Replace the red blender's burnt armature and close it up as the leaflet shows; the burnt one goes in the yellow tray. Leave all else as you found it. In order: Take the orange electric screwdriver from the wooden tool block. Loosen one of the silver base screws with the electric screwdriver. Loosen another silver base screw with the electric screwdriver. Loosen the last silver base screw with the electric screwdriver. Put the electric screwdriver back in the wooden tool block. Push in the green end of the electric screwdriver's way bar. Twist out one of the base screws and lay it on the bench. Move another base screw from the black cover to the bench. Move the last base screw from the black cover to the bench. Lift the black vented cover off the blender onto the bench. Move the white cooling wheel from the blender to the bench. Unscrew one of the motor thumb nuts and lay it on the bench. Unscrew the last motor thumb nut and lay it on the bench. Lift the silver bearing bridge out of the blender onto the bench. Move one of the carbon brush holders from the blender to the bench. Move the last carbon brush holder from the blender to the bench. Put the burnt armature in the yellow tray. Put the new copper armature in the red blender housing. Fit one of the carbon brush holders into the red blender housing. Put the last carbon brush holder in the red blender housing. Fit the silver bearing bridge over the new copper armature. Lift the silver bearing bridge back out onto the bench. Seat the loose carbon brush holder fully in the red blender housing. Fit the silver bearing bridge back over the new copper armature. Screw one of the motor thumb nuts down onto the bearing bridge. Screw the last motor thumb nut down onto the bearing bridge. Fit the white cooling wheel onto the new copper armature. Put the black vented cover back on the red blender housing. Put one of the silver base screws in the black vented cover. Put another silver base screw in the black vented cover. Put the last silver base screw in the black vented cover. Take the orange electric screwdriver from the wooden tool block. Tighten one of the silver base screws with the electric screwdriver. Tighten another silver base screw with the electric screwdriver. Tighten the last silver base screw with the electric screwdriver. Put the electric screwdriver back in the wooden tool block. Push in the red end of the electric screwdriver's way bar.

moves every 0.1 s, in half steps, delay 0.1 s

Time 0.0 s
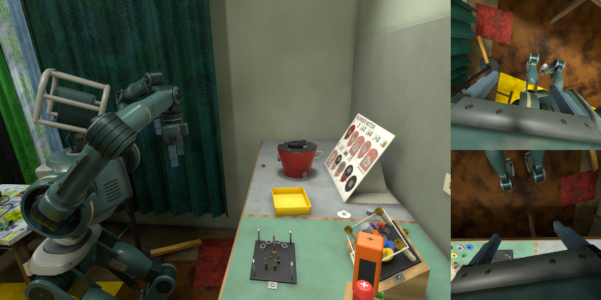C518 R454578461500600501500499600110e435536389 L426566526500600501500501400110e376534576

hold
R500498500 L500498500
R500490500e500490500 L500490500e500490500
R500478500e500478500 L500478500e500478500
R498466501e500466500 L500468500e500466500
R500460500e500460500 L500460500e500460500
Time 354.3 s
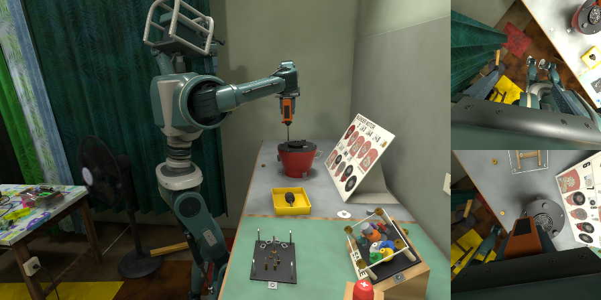C518 R573567570501600500591499458042e554523499 L481512599500600501539501408110e416479626

R502514499
hold
R502516499
hold
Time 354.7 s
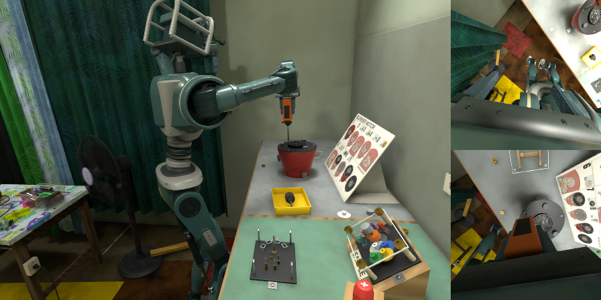C518 R573567571501600499591499459042e554523499 L481512599500600500539501408110e416479626

hold
hold
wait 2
R502494499498498501500
R502478499498492501500
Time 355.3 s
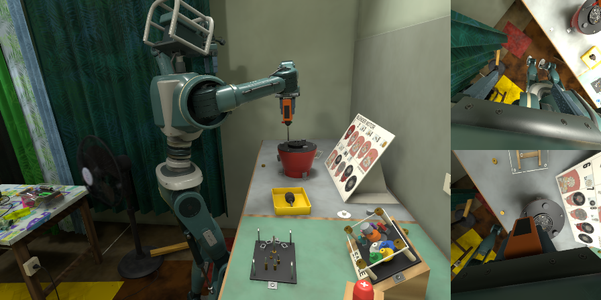C518 R573567570501600499591499458042e554523499 L481512599500600501539501408110e416479626

R502474499
R497484499
hold
R500498500
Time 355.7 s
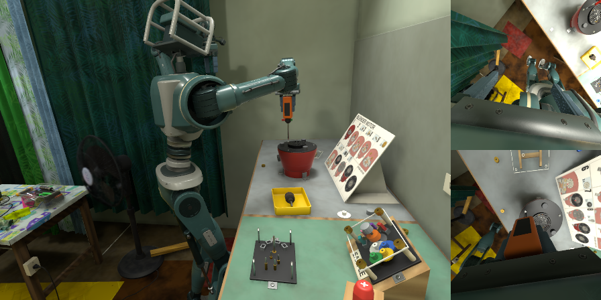C518 R573564570500600499592499461042e554521499 L482512599500600500539501408110e416479626

R505496497
R521480481
R542466462500502500500
R562470445500504500500
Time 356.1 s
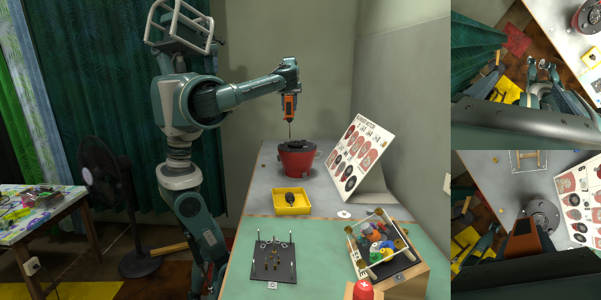C518 R576562568500600499592499461042e554520499 L482512599500600500539501408110e416479626

R571486434500504500500
R577498432500504500500
R574506434500504500500
R558520447500504500500
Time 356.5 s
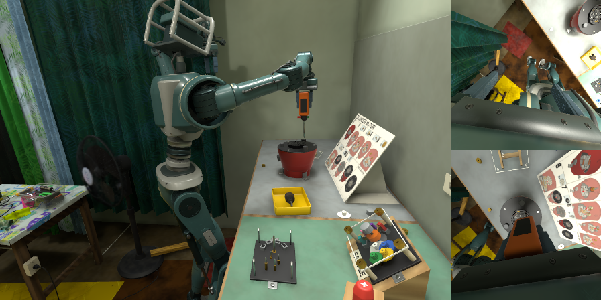C518 R591559554500600499591500459042e557519491 L482512599500600500539501408110e416479626

R539526465
R519520482500502500500
hold
hold
